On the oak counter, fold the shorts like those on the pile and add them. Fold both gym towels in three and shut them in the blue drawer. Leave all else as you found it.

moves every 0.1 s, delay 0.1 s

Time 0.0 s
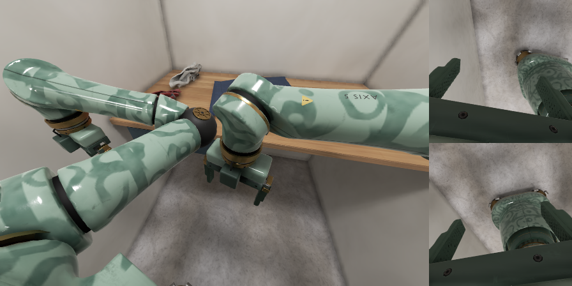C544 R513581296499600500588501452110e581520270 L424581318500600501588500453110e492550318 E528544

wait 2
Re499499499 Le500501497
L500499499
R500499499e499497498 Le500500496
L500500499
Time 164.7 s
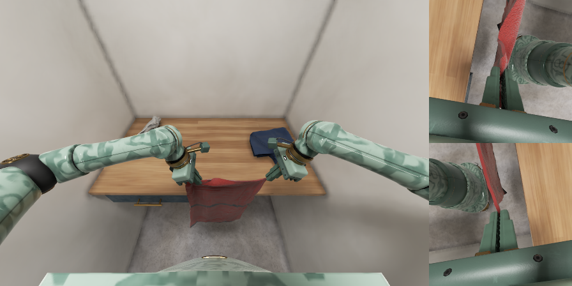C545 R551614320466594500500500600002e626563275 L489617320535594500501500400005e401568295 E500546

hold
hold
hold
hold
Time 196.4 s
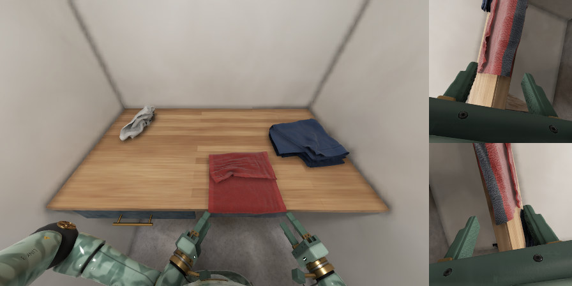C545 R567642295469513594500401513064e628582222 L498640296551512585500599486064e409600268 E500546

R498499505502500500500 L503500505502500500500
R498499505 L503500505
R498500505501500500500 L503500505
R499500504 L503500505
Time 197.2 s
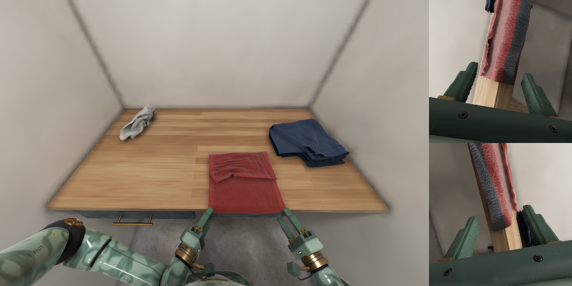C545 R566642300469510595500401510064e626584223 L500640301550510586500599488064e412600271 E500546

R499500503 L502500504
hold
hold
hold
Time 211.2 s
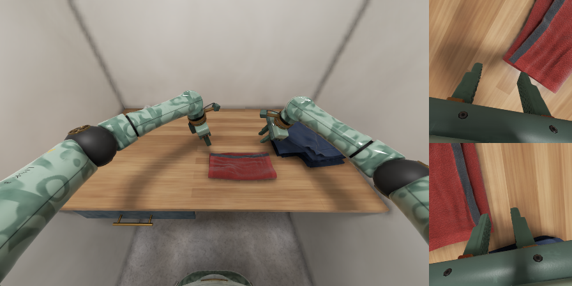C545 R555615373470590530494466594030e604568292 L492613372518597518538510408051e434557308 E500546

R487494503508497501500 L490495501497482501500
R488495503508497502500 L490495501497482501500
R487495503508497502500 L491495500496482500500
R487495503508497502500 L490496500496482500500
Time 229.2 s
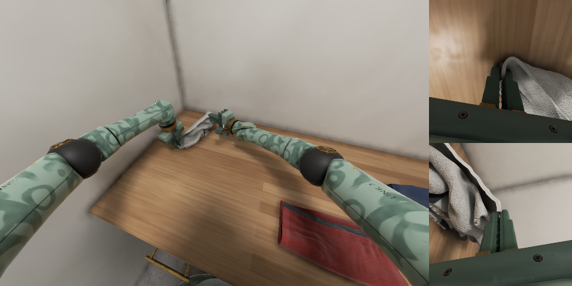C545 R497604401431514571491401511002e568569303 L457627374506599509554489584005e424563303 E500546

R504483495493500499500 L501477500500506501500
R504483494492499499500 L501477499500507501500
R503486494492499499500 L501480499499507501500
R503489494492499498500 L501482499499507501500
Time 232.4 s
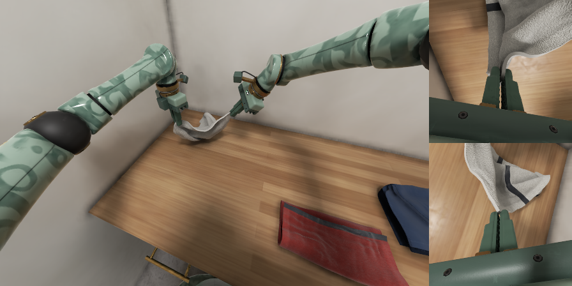C545 R521582373451584522485467593002e577505301 L467585365503600501572498431004e425548307 E500546

R509499489491503496500e500497498 L504494495501517499500
R509500490493503495500e501496497 L504495496501516498500
R509499491494504495500e500496498 L504495495501515498500
R508499491494504495500e499496498 L504495495501515498500
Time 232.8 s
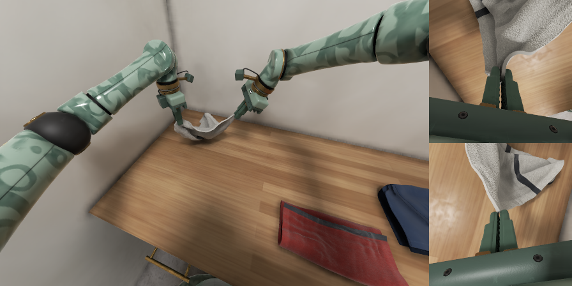C545 R524582369457589515489478597002e577504300 L469583363505600501554498416004e424549307 E500546

R507499491495503496500e500496498 L504495495501515498500
R507499491495503496500e501497498 L504496495501514498500
R507500492495503496500e501498498 L503497495501513498500
R506499492495503496500e498498500 L503497496501512498500
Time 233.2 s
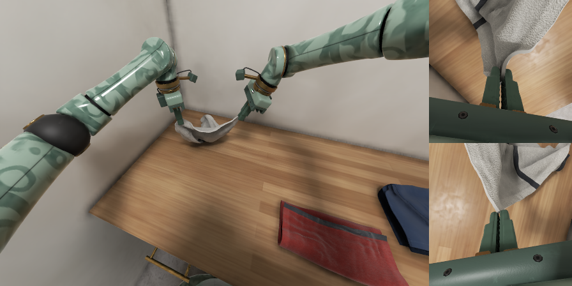C545 R527581365463592510492486599002e577502299 L470582361508600501536498407004e423550306 E500546

R506499492495503496500e499497498 L503497496501512498500
R506499493495503496500e498498499 L503497495501512498500
R506500493496502497500e501499499 L502498495501511498500
R505500493496502497500e500499499 L502498496501510498500
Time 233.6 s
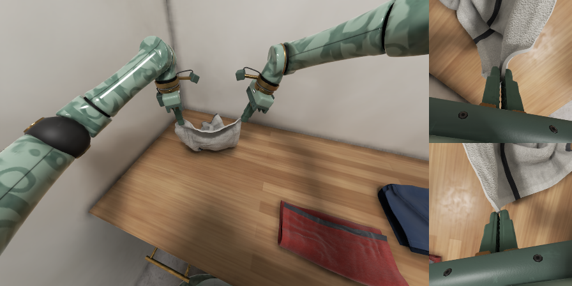C545 R530582363468595506495493600002e577502299 L472581360511599500520498402004e423551306 E500546

R505500493496502497500e500499499 L502499496501510498500
R505499494496503497500e499498499 L502498496501510499500
R505499494497503497500e500498499 L502498496501510499500
R505500494497502497500e500499499 L502499496501509499500
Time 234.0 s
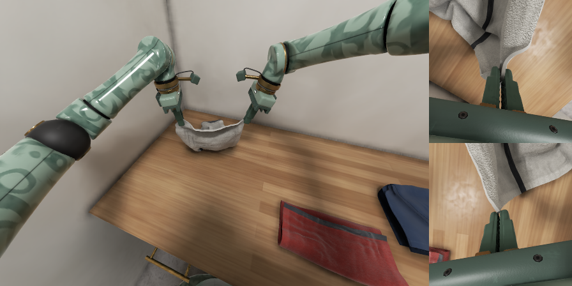C545 R532582360472596502499497600002e577501299 L472581358513599500508499400004e422552306 E500546

R503500496 L501500497501506499500
R501499498499500499500 L500499499
hold
hold
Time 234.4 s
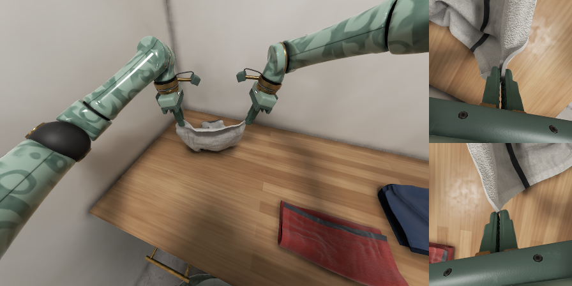C545 R533582359474597500500500600002e577501298 L473581358514599500501500400004e422553305 E500546

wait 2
R500497499 L500496499e498492500
R500492499e502496499 L500492499e497484499
R500487499e502493498 L500487499e498479497
R500483499e501489498 L501483498e500477496
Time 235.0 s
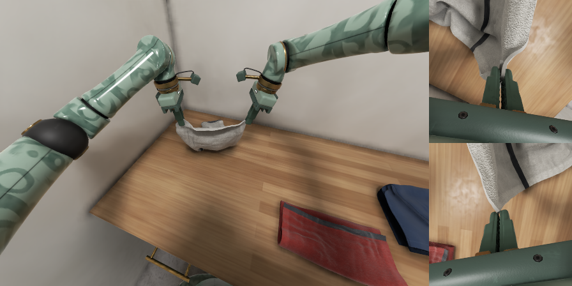C545 R533581359474597500500500600002e577501298 L473580358514599500501500400004e421551305 E500546

R500479499e500486497 L501479498e501473495
R500477499e499483496 L500476499e502471495
R500473499e499482496 L500473499e503469495
R499471499e499481495 L500471499e503469495
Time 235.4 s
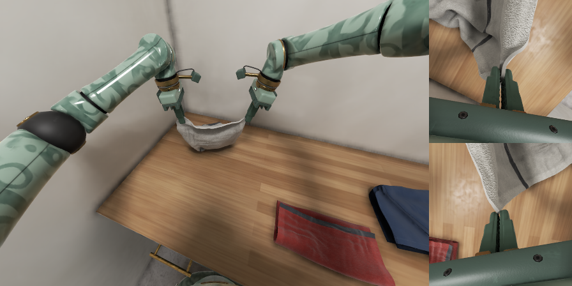C545 R533581363474597500500500600002e577502300 L473580362514599500501500400004e422545307 E500546

R500474500e499482496 L500474499e504472495
R500477499e498483497 L500477499e504475495
R500477500e498482497 L500478500e504475495
R500478499e498482497 L500478499e504475496
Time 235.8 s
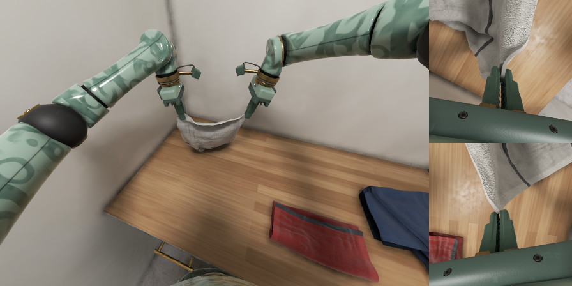C545 R533579366474597500500500600002e576505302 L473578365514599500501500400004e424544308 E500546

R500477499e498482497 L500477499e504475496
R500479499e498483497 L500478499e504477496
R500478500e498483498 L500478500e504477496
R500479500e498483498 L500479500e504477496
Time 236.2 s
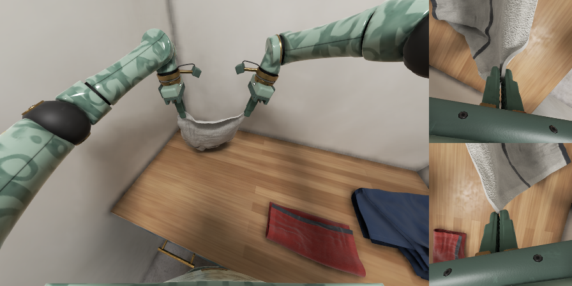C545 R533580369474597500500500600002e575507304 L473579368514599500501500400004e426543310 E500546

R500477500e499482498 L500478500e504476496
R500477499e499481498 L500477499e504475497
R500476499e498481498 L500476499e504475497
R500477499e498481498 L500476499e504476497
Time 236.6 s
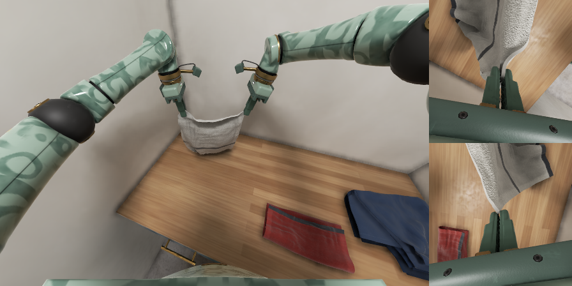C545 R533580372474597500500499600002e574509306 L473579370514599500501500400004e428542311 E500546

R500477500e498482498 L500477500e504476497
R500477500e499481498 L500477500e504476497
R500478499e499481498 L500477499e504477497
R500477499e499481499 L500477499e504477498
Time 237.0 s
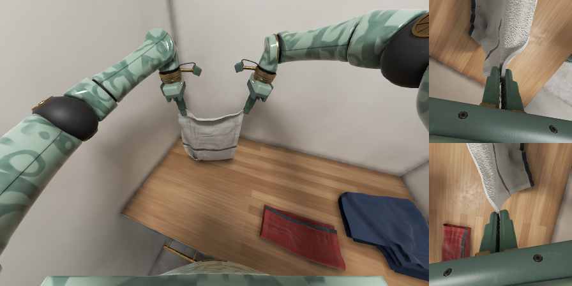C545 R533580374474597500500500600002e573511307 L473579372514599500501500400004e430542311 E500546

R500475500e499480499 L500476500e504475498
R500477500e499481499 L500477500e503476498
R500477500e499480499 L500477499e503476498
R500476499e499480499 L500476499e503476498
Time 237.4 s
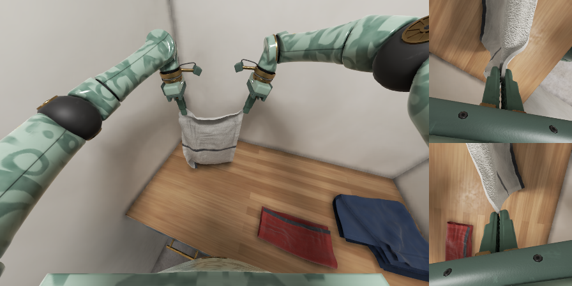C545 R533580375474597500500500600002e573513308 L473580374514599500501500400004e431543312 E500546

R500476499e499480499 L500475499e504476499
R500478499e500481499 L500478499e504478499
R499481499e500483500 L500482500e503480499
R500486500e501486500 L500486500e502484499
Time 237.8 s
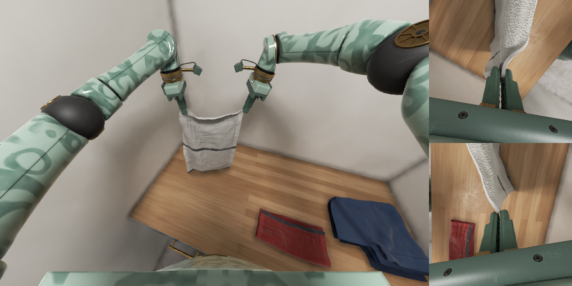C545 R533581376474597500500500600002e573515309 L473580375514599500501500400004e432542313 E500546

R500491500 L500490499e501489500
R500494500 L500494499
hold
hold
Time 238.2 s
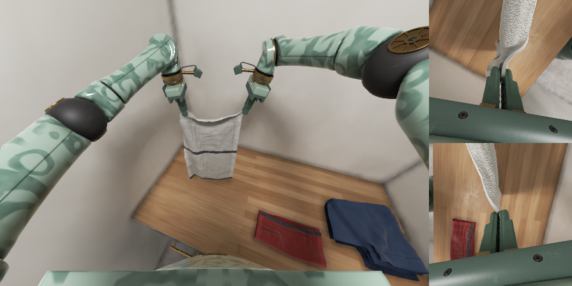C545 R533583377474597500500500600002e573517310 L473582375514599500501500400004e432544313 E500546

hold
hold
hold
hold
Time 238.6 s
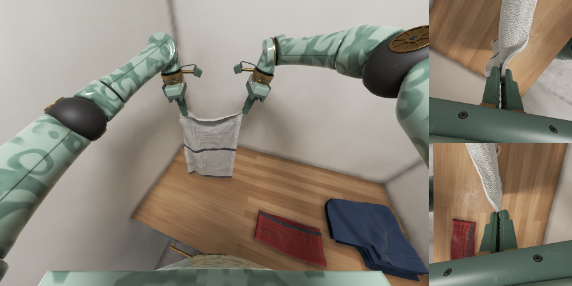C545 R533582377474597500500500600002e573517310 L473581375514599500501500400004e432544313 E500546

hold
hold
hold
hold
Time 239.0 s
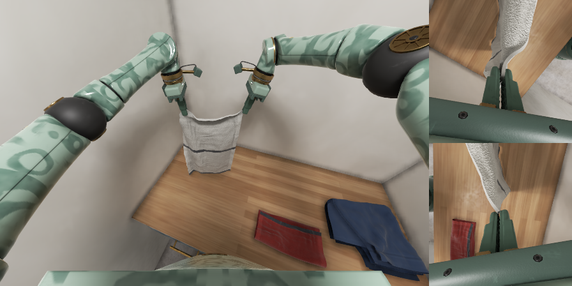C545 R533582377474597500500500600002e573517310 L473581375514599500501500400004e432544313 E500546

hold
hold
hold
hold
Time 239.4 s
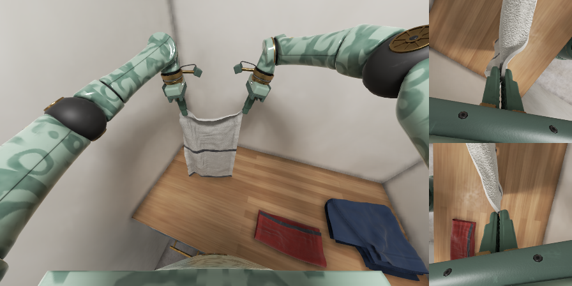C545 R533582377474597500500500600002e573517310 L473581375514599500501500400004e432544313 E500546

hold
hold
hold
hold
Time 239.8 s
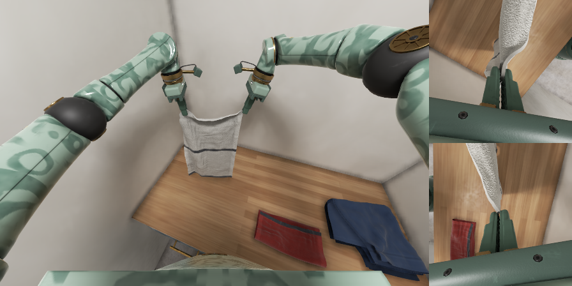C545 R533582377474597500500500600002e573517310 L473581375514599500501500400004e432544313 E500546

hold
hold
hold
hold
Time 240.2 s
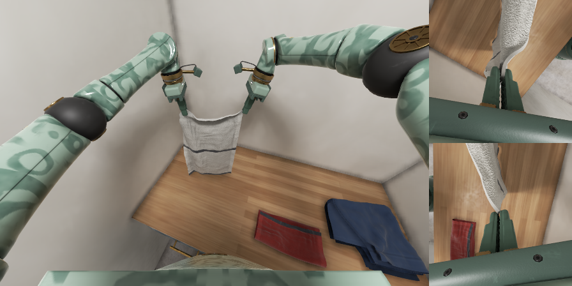C545 R533582377474597500500500600002e573517310 L473581375514599500501500400004e432544313 E500546

hold
hold
hold
hold
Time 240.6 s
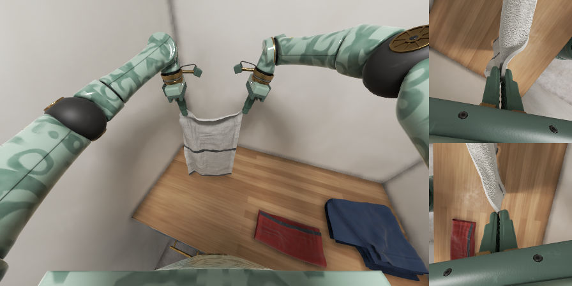C545 R533582377474597500500500600002e573517310 L473581375514599500501500400004e432544313 E500546

hold
hold
hold
hold
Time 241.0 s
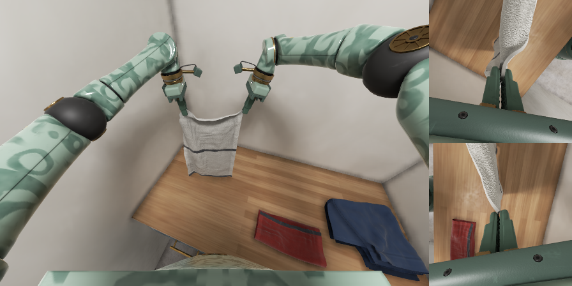C545 R533582377474597500500500600002e573517310 L473581375514599500501500400004e432544313 E500546

hold
hold
hold
hold
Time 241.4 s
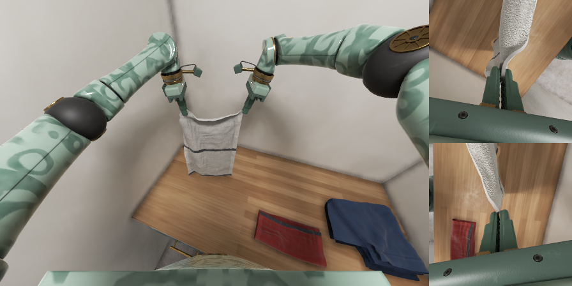C545 R533582377474597500500500600002e573517310 L473581375514599500501500400004e432544313 E500546

hold
hold
R501494497e507499498 L499494498500500498500
R502488494e511497498 L497488496500500497500
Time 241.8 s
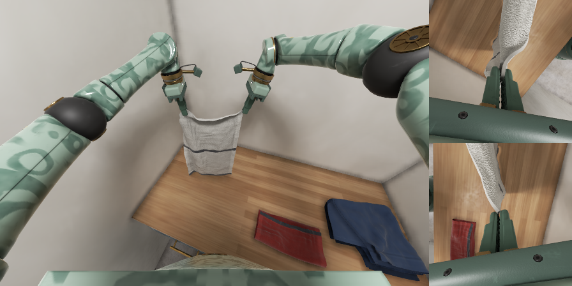C545 R533582377474597500500500600002e574516310 L473581375514599500501500400004e432544313 E500546

R504485493e512495497 L496484495500501497500
R503485493e510496497 L497485494500501497500
R503485494 L496485495499500497500
R503487495499500500500 L497487496499500497500
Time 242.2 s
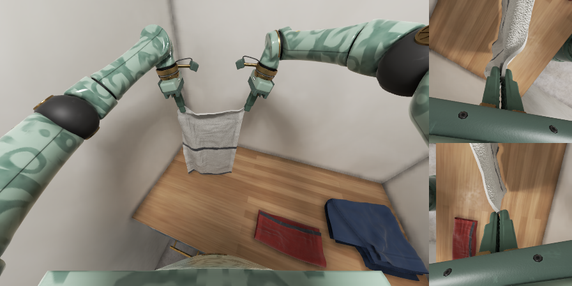C545 R534577375474597500500500600002e577515309 L472576374518598500501500400004e429542312 E500546

R502491496 L498491497500501498500
hold
hold
L500500500500500500500
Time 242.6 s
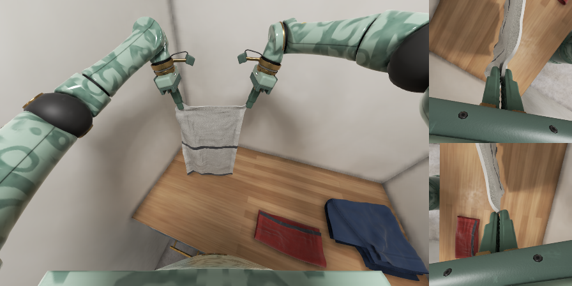C545 R535573374474597500500500600002e579513308 L471573373521598500500500400004e427541312 E500546

hold
B499500499
B492499495
B481497488
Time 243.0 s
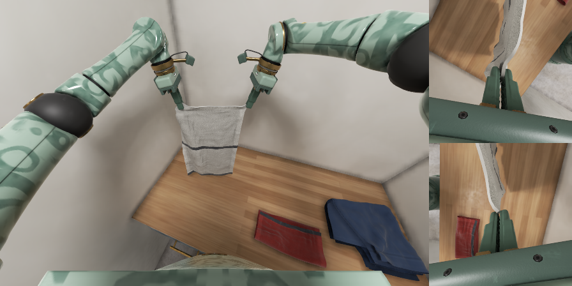C545 R535574373474597499500500600002e579513306 L471573373521598500501499400004e427541311 E500546

B469496480
B459495473
L501496494 B449494466
B442494462
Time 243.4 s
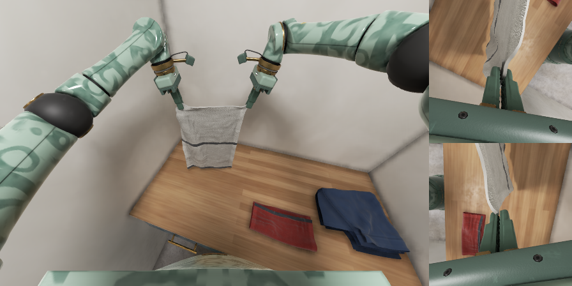C545 R535574373474597499500501600002e580513303 L471573373521598499501499400004e428541309 E500546

B437494459
B434493456
B433493455
B434493456
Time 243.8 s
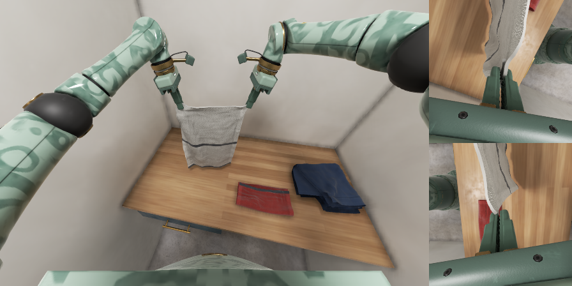C545 R535574373474597499500501600002e579513307 L471573373521598500501499400004e427541311 E500546

B438494459
B444494463
R498500501500500500500 B452495469
B462495475
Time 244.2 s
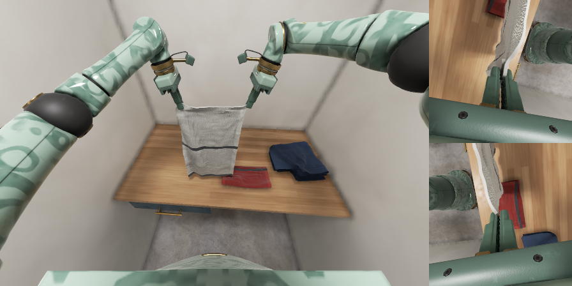C545 R535573374474597500500500600002e580513306 L471572373521598500501500400004e427541311 E500546

B473496482
B485498490
hold
hold
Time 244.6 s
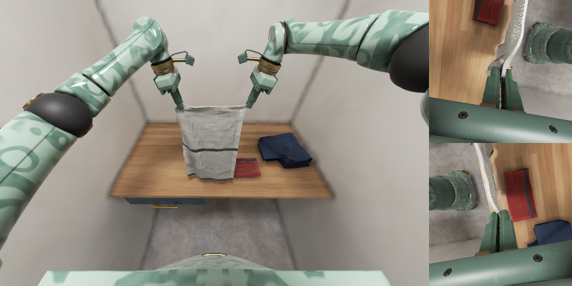C545 R534573374474596500500500600002e578513309 L471572373521598500501500400004e426541313 E500546

hold
R500500500
hold
hold
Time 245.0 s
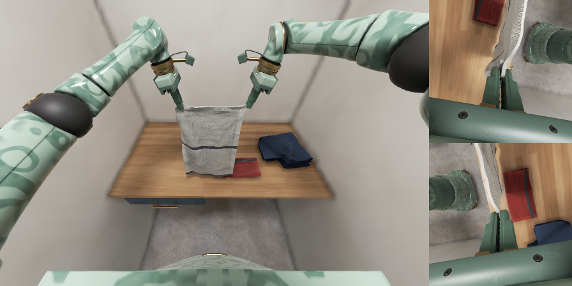C545 R535574374474597500500500600002e579513307 L471573373521598500501499400004e427541312 E500546

hold
hold
hold
hold
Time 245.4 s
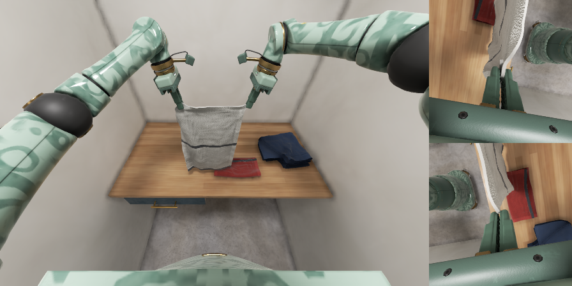C545 R535574374474597500500500600002e579513308 L471573373521598500501500400004e427541312 E500546

hold
hold
hold
hold
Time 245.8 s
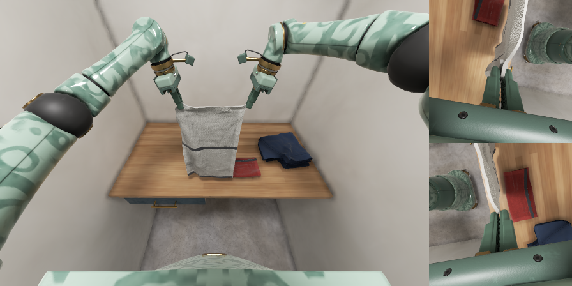C545 R534574374474597500500500600002e579513308 L471573373521598500501500400004e427541312 E500546

hold
hold
hold
hold
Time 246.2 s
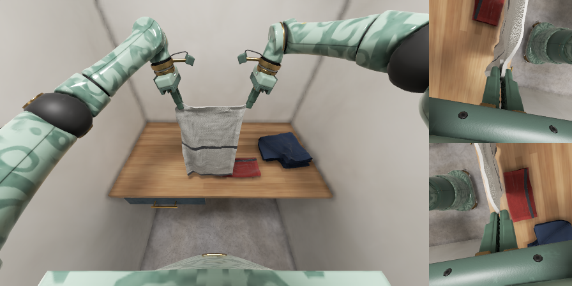C545 R535574374474597500500500600002e579513308 L471573373521598500501500400004e427541312 E500546

hold
hold
hold
hold
